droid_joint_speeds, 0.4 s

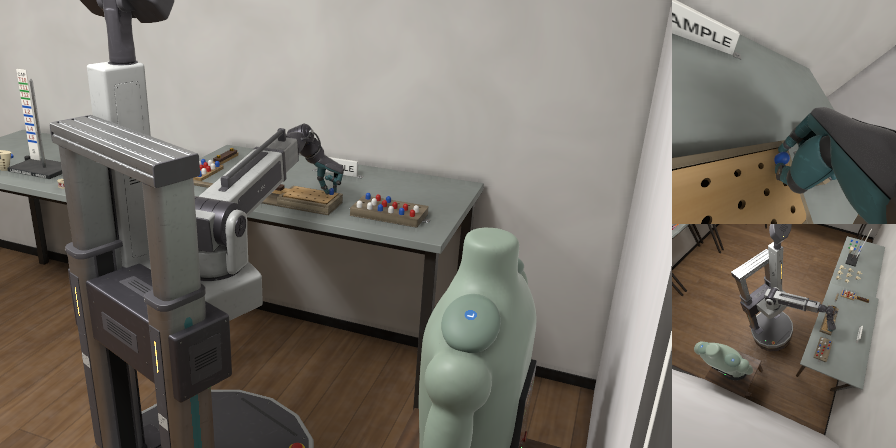R joints -22 97 91 -27 -72 49, 683 179 833, 0 0 -100, 91 -42 0, 0, tips 9 35 121, 16 63 122, 7 32 70, -8 28 65, -17 31 57. Torso joints 465. Base. Camera -931 -1347 1673, 67 62 -40, 69 -73 2

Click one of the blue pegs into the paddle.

[0.00, 0.00, 0.000, 0.00, 0.00, 0.00, 0.88, 0.012, -0.024, 0.000, -0.003, 0.014, 0.001, 0.000, 0.007, 0.033, 0.002, 0.005, 0.026, -0.002, 0.000, 0.023, 0.000, 0.000, 0.000, 0.000]
